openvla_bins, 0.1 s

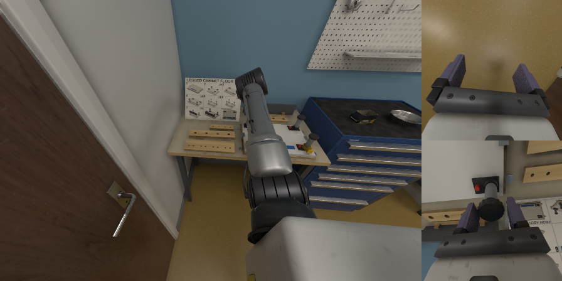R 258 -183 922, -1 72 69, -100 -1 0, 55. L 53 1101 440, 27 93 25, -96 29 -3, 94. Base. Head -85 44. Camera 1490, 0 -72 -69

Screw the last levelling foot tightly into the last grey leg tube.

128 128 128 128 122 122 150 128 128 128 128 128 128 255 128 128 128 128 128
